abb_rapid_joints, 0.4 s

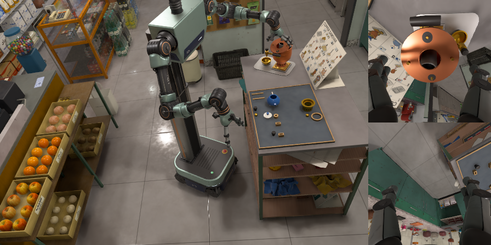R joints 14 28 110 29 -104 -81, 520 -349 1143, 29 0 -96, 0 100 0, 126, tips 0 -75 146, 12 74 147, -12 74 147. L joints -3 58 100 38 -88 -1, 433 564 1093, 11 32 -94, -98 17 -5, 126, tips 0 88 137, 12 -86 139, -12 -86 139. Torso joints 945. Base. Camera 1000 -1210 2268, -48 52 -70, 84 51 -19
T_ROB_R: MoveAbsJ [14.1,27.6,109.8,28.6,-104.4,-80.7], vmax, fine, tool0;
T_ROB_R: g_MoveTo 126.1;
T_ROB_R: Set_thumb [0.0,-74.9,145.6];
T_ROB_R: Set_index [11.5,73.7,146.7];
T_ROB_R: Set_middle [-11.5,73.7,146.7];
T_ROB_L: MoveAbsJ [-3.4,57.8,99.6,38.5,-88.1,-1.2], vmax, fine, tool0;
T_ROB_L: g_MoveTo 126.1;
T_ROB_L: Set_thumb [0.0,87.8,137.3];
T_ROB_L: Set_index [11.5,-86.3,138.8];
T_ROB_L: Set_middle [-11.5,-86.4,139.0];
Set_torso [945.0];
Set_base [0.0,0.0,0.0];

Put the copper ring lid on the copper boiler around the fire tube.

T_ROB_R: MoveAbsJ [14.1,27.5,109.8,28.5,-104.4,-80.7], vmax, fine, tool0;
T_ROB_R: Set_index [11.5,73.6,146.8];
T_ROB_R: Set_middle [-11.5,73.6,146.8];
T_ROB_L: MoveAbsJ [-4.1,56.4,101.3,34.7,-88.9,-6.7], vmax, fine, tool0;
T_ROB_L: Set_thumb [0.0,87.7,137.4];
T_ROB_L: Set_index [11.5,-86.4,138.7];
T_ROB_L: Set_middle [-11.5,-86.3,138.5];
Set_base [0.2,-0.1,0.0];
